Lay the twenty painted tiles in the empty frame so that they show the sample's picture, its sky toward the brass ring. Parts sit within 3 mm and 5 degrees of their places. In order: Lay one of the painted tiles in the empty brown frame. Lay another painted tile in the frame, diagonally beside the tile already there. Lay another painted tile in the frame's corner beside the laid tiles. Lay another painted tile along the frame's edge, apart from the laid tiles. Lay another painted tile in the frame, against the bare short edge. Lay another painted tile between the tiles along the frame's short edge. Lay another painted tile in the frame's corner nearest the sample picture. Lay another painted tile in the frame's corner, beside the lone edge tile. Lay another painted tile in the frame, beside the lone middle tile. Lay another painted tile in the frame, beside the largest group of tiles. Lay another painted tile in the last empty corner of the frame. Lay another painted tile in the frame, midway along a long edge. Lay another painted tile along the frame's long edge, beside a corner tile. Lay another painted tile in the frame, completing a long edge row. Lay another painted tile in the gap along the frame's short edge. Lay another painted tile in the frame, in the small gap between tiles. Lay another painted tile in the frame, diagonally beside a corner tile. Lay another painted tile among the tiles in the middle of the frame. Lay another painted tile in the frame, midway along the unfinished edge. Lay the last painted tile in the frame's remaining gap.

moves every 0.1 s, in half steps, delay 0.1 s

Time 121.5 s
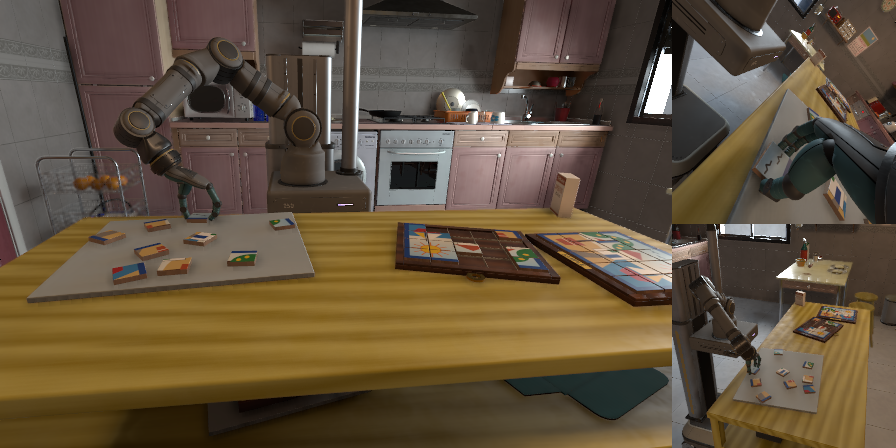C519 R426562442501600500600499503041t513510604i518564606m503564605e427479501

R502500498t500505500i500497500m500499500
R500486498t500506500
R504472498m500498500
R517462493i500496499
R539462485500502500500
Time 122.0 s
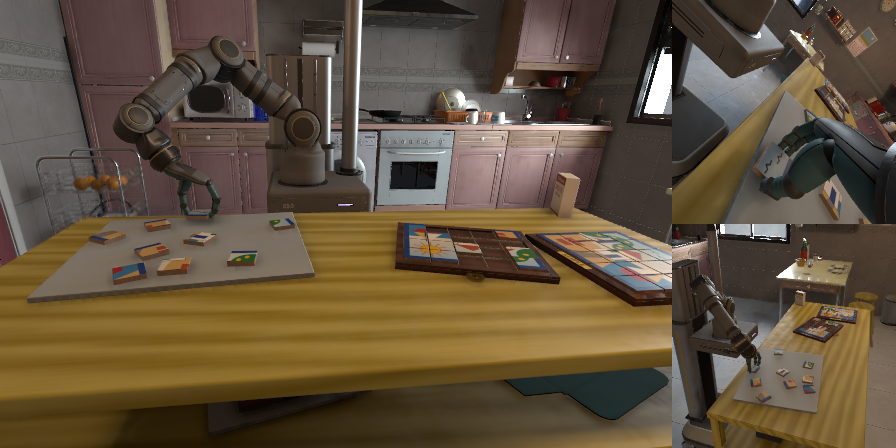C519 R427558441501600500600499503041t513511605i518564606m503565606e428477501

R568460473500504502500
R594462465500504502500
R615472457500506504500
R625488452500506504500
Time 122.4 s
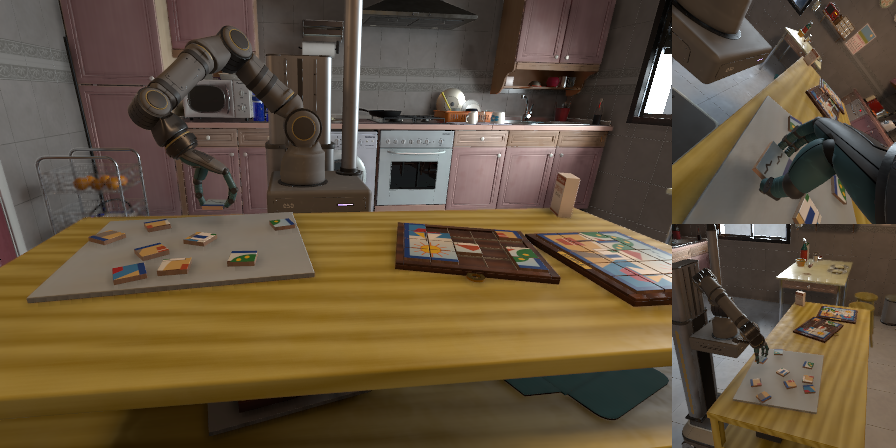C519 R445551435499600500600501500041t513511605i518564605m503565606e435470500

R631496450500506504500
R630500448500506504500
R631500450498506504500
R631500450498506504500
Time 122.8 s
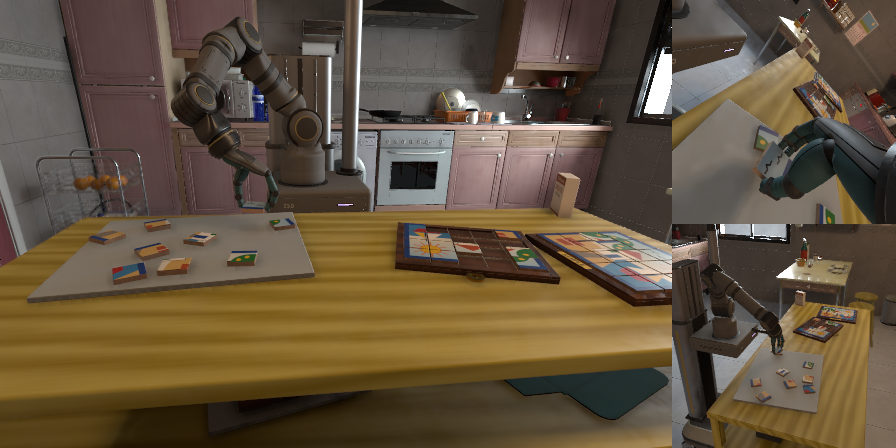C519 R466551427496600501600504497041t513511605i518564605m503565606e442468494

R633498450498506504500
R631498450500506502500
R630498448500506502500
R630500448500506504500
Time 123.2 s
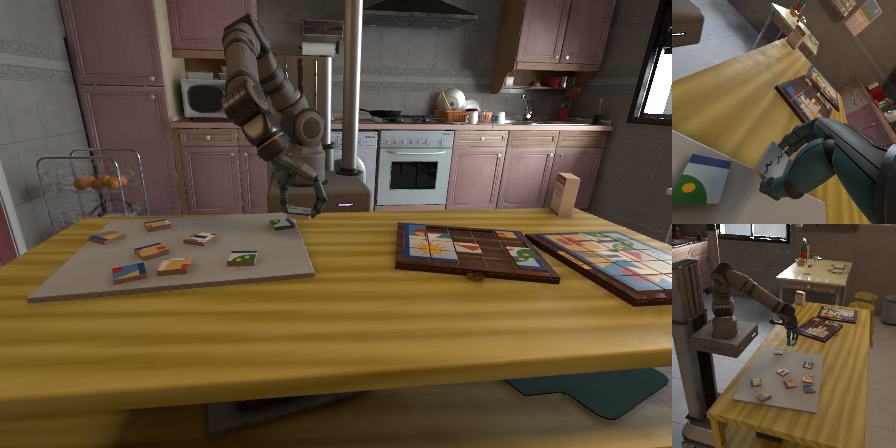C519 R490551418494600501600506493041t513511605i518564605m503565606e449468484

R630500448498506504500
R631500450498506504500
R631498450498506504500
R630500448500506504500
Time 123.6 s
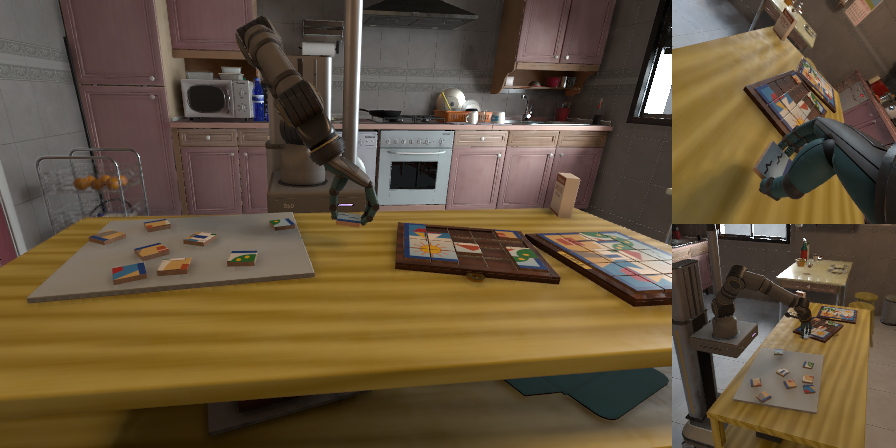C519 R514551409491600501599509490041t513511605i518564605m503565606e460472473

R630500448500506504500
R628500448500506504500
R628502448498506504500
R626504448498506504500
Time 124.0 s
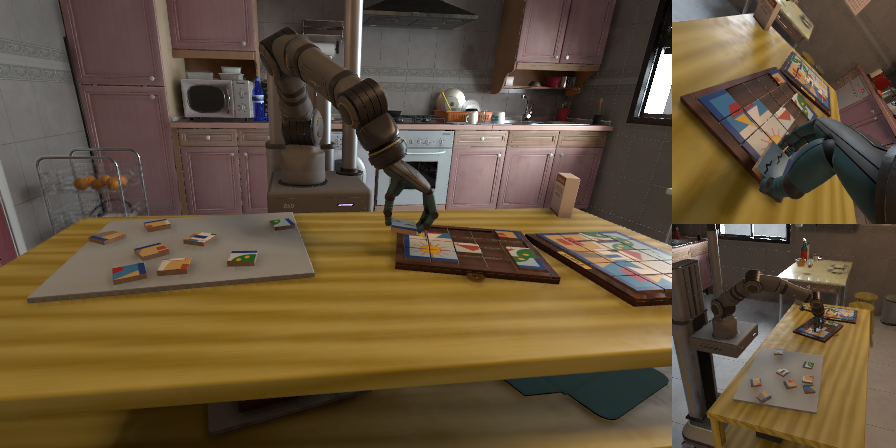C519 R538551400488599503598512486041t513511605i518564605m503565606e476480462

R617514453498506504500
R599522460
R572526470498504502500
R546522478
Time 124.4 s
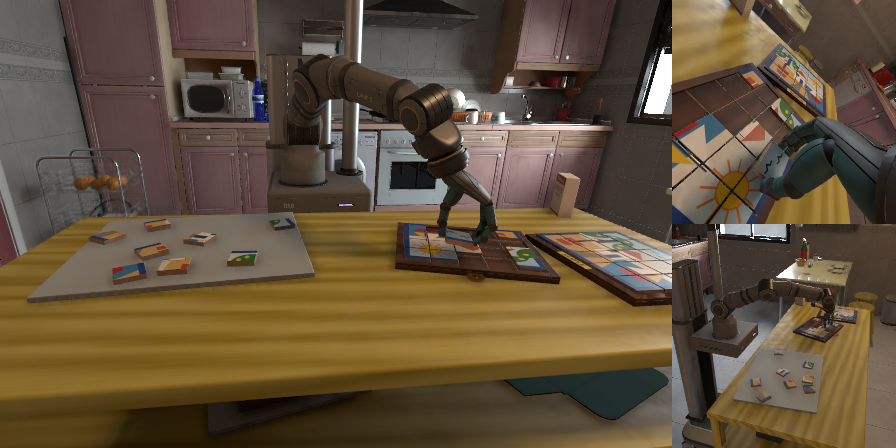C519 R557554393486599503598514483041t513511605i518564605m503565606e493494457

R523518488
R508514493
R500508496
R498504498
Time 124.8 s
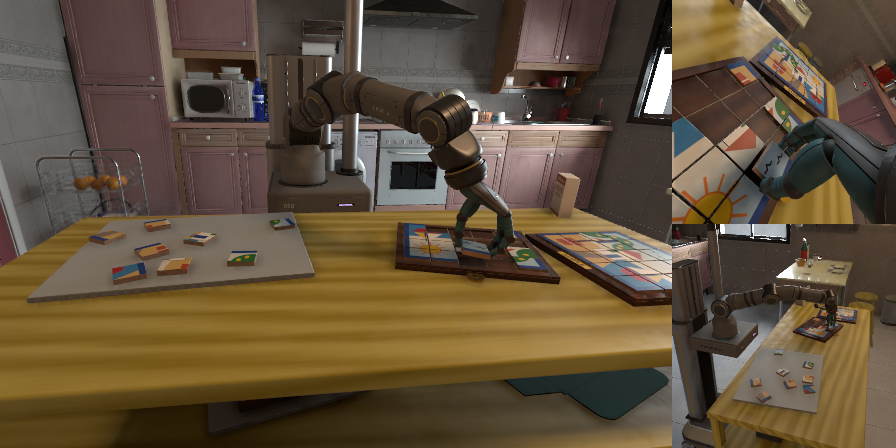C519 R561557391486599502597514483041t513511605i518564605m503565606e497499456

hold
hold
Rt501506500m500498499
hold
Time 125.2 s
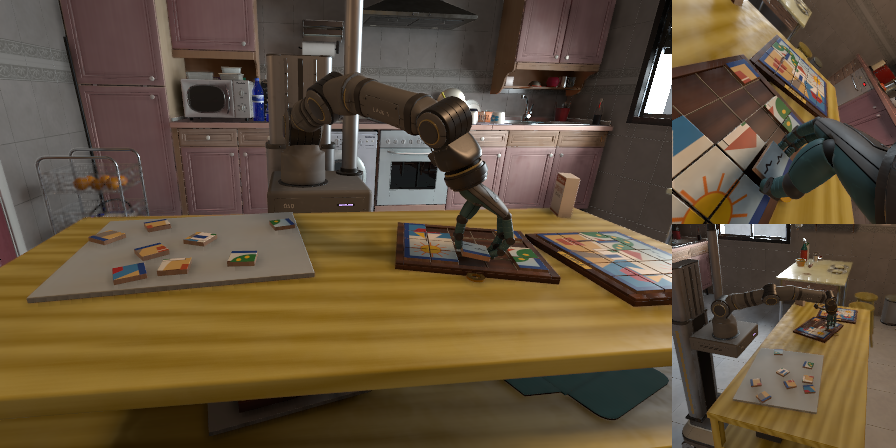C519 R561557391486599502597514483041t513511605i518564605m503564605e497499456

hold
R496498500
hold
R496496500
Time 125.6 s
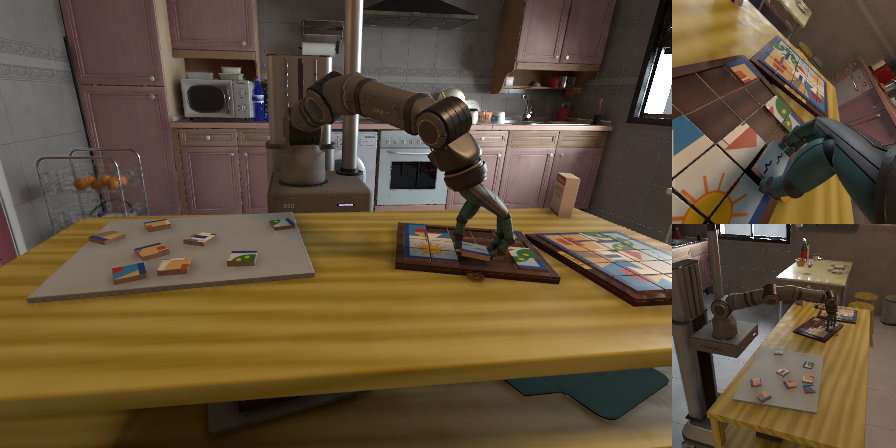C519 R561557391486599502597514483041t513511605i518564605m503564605e497499456

hold
hold
hold
R498506502500500502500
R500514502498500504500
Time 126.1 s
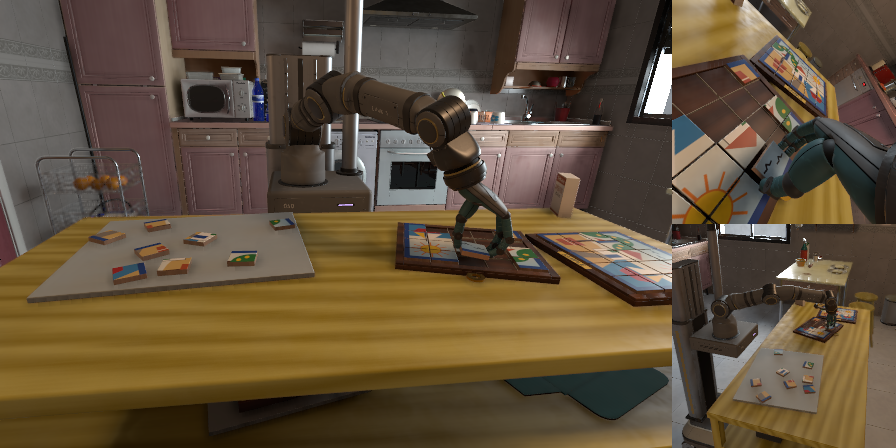C519 R560557391486599502597514483041t513511605i518564605m503564605e497499456

R500518502
R500514500
hold
hold
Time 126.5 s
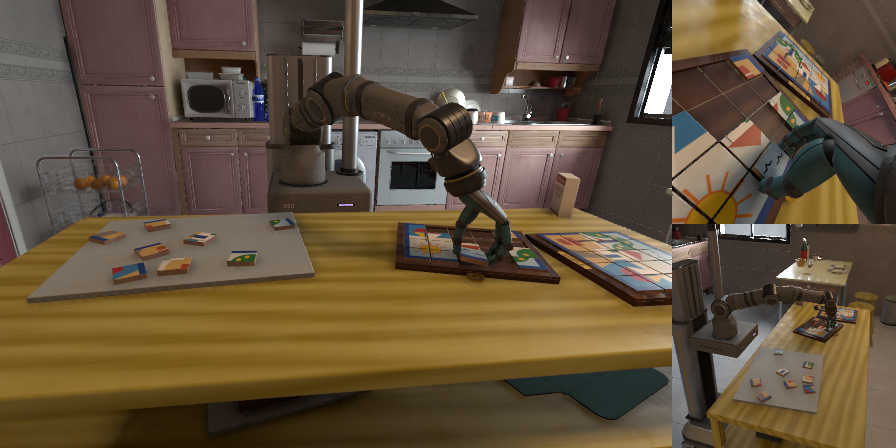C519 R561560392484599502597516483041t513511605i518564605m503564605e497500456

hold
R498500498500498498500t500504500i500498500
Rt500502500i500499500m500499500
Rt500499500i500501500m500501500
Rt500499500i500501500m500502500
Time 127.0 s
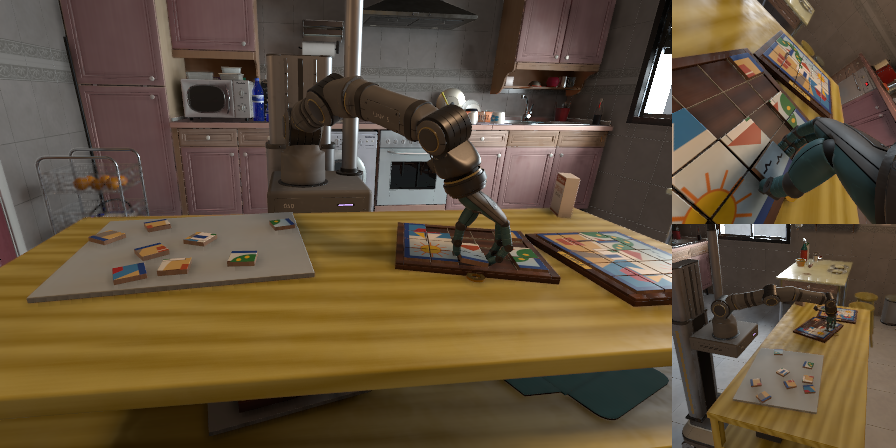C519 R561560391485599501597515483043t513510605i518565605m503565605e497500456

Rt500498500i500502500m500502500
R498494500t500497500i500503500m500503500
R498482500i500505500m500505500
R496468500t500499500
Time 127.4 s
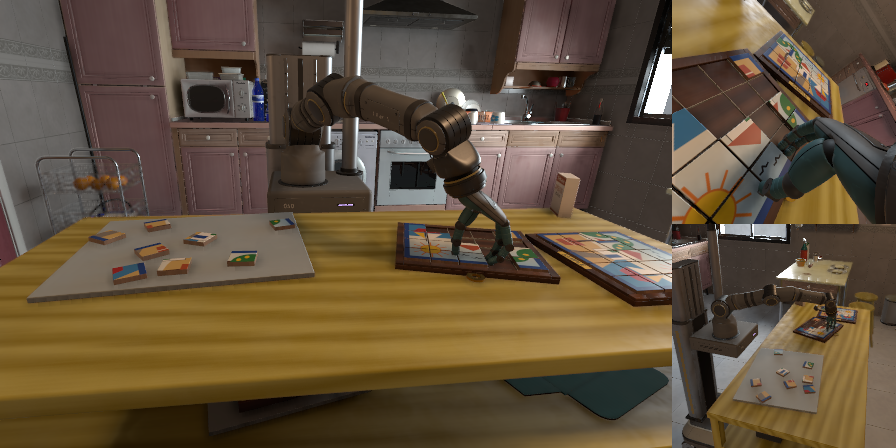C519 R560559391485599501597515483048t513507605i518568605m503568605e497500456

R478464498500504498500i500503500
R452466496500508498500
R417470490500514496500
R389472487500518496500
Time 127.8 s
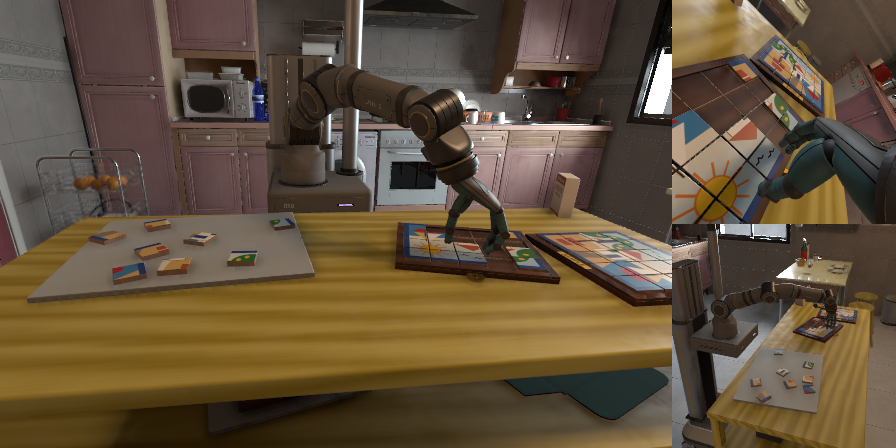C519 R551553390487599502597513478051t513507605i518571605m503571605e491493457

R366480484500524496500
R356490483500526496500
R352496483500526496500e408464523
R352498483500526496500e414474525
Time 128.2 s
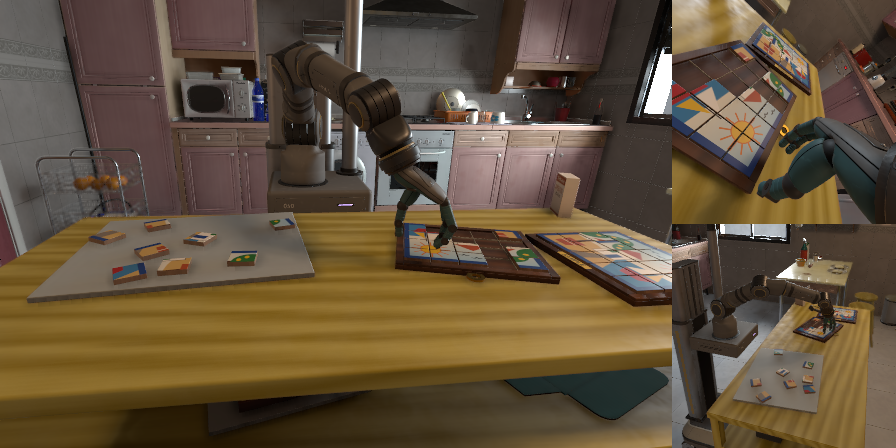C519 R528551387489599503593511464051t513507605i518571605m503571605e474483460

R350500483498526496500e422478526
R352500483498526496500
R352500483498526496500
R352500483498526496500
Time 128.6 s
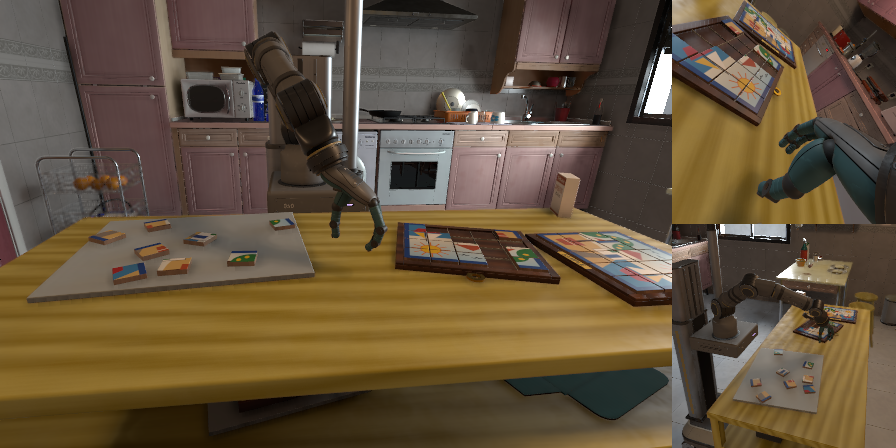C519 R501551384493600503586508449051t513507605i518571605m503571605e461480465

R352500483498526496500
R352498483498526496500
R352498483498526496500
R352500483498524496500
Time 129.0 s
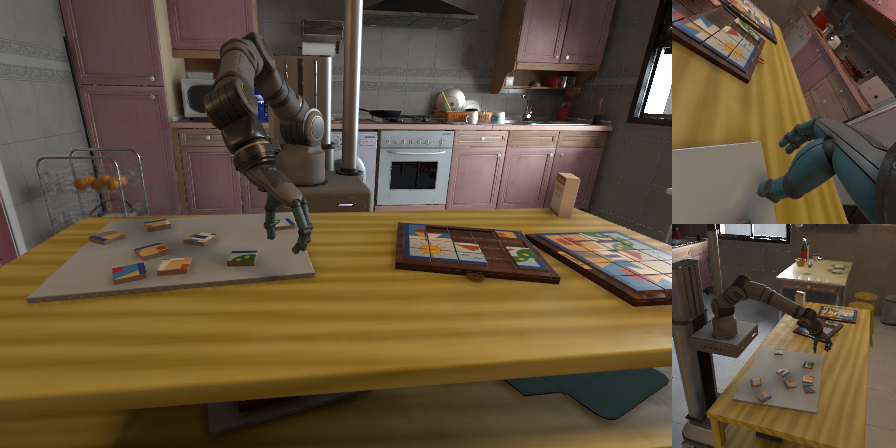C519 R474551381496600502576505436051t513507605i518571605m503571605e451480469

R352500483498526496500
R352500483498526496500
R352500483498526496500
R354502483496526498500
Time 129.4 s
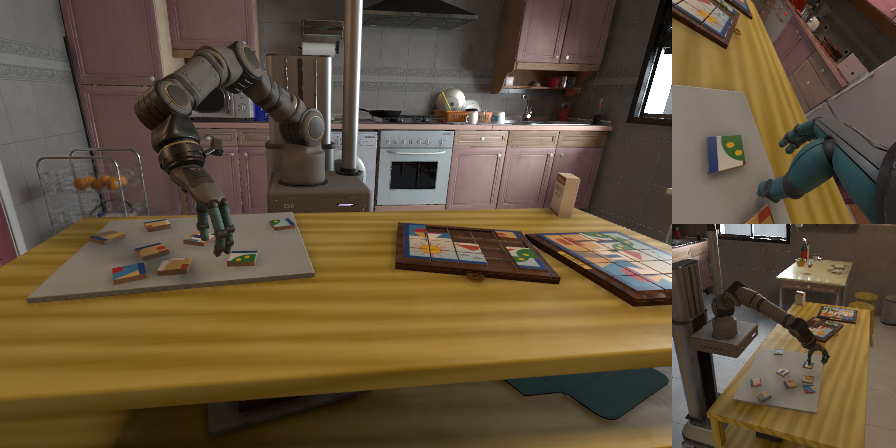C519 R444551377500600501563501423051t513507605i518571605m503571605e443486469

R368512484496524498500
R387520487496520498500
R415524490498514498500
R441520494498510500500
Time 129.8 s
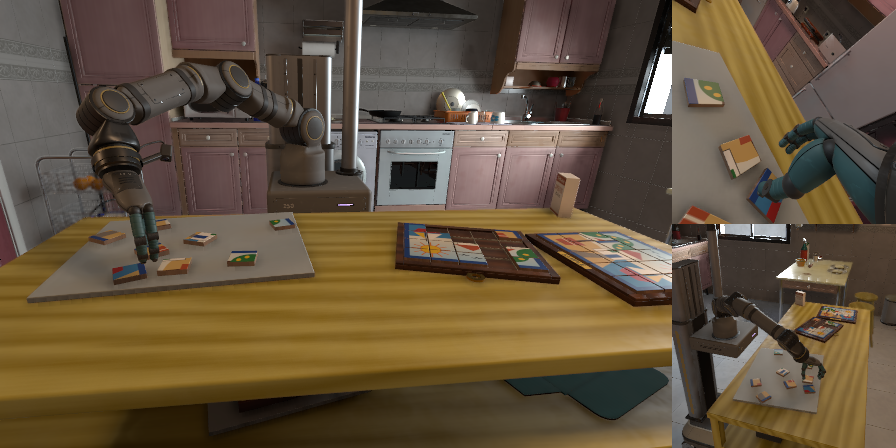C519 R424554374501600499554499416051t513507605i518571605m503571605e438497467

R470518496
R488514499
R500510498
hold
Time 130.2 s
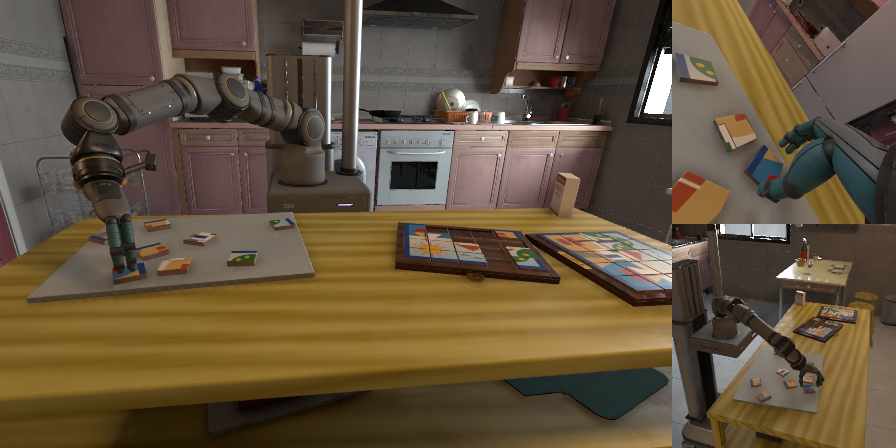C519 R422557374501600499553499415051t513507605i518571605m503571605e437500466

R502500500
hold
hold
hold
hold
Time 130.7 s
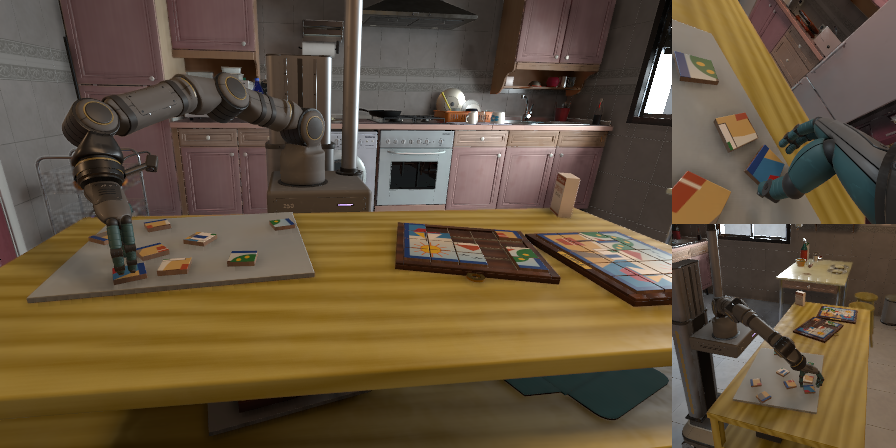C519 R422557374501600499553499415051t513507605i518571605m503571605e437500466

R502500500
hold
R502500500
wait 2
R500512500
R500524502502500500500
R500528502
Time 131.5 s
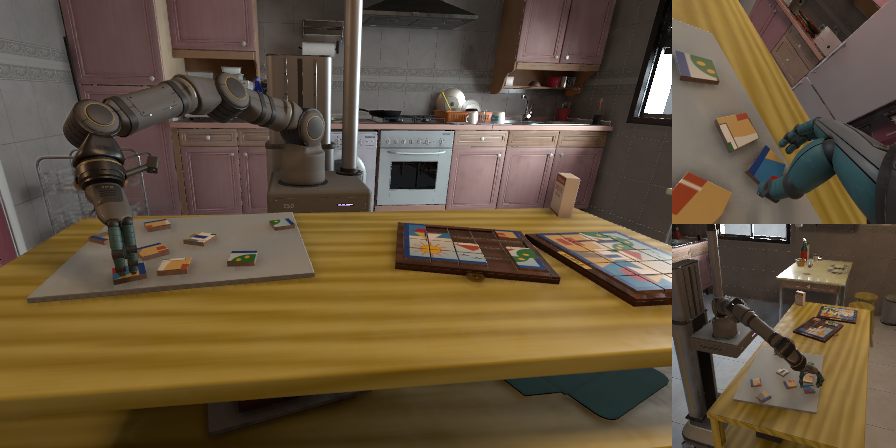C519 R422559374501600499553499415051t513507605i518571605m503571605e437501466

R502520500
hold
hold
R500500500
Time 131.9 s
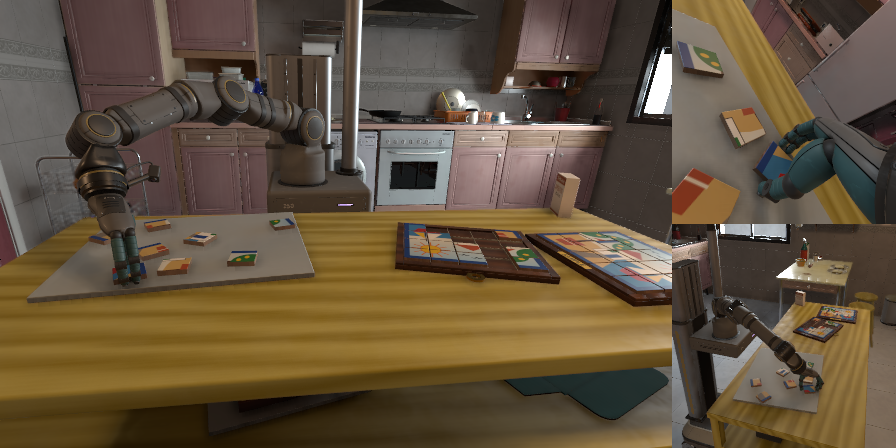C519 R422561374501600500553499415050t513508604i518570605m503571605e437502466

Rt500500499
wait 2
R500502500t500504500i500495500m500495500
Rt500506500i500490500m500490500
R500504500i500495500m500495500
Rt500505500i500495500m500495500
Rt500503500i500498500m500500499
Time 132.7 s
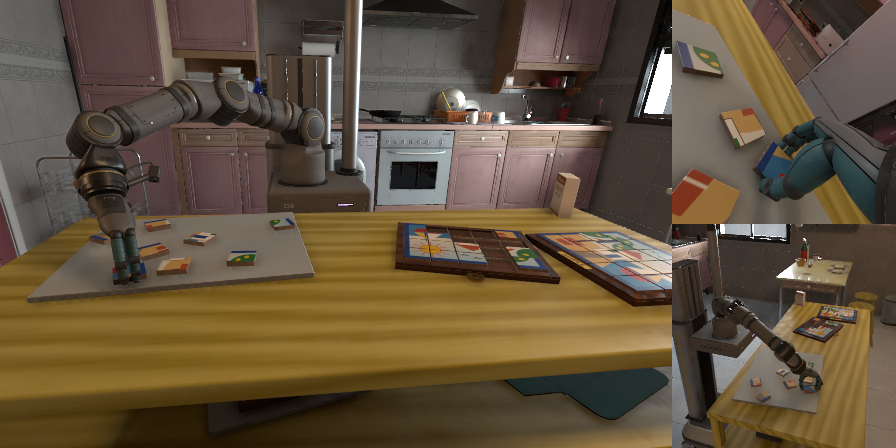C519 R422561374501600499553499415042t513510604i518565606m503565605e437502466

R500500500t500505500i500497500m500499500
R500488500
R502472502t500506500i500496499m500498500
R517462507500498500500
R537460515500494500500
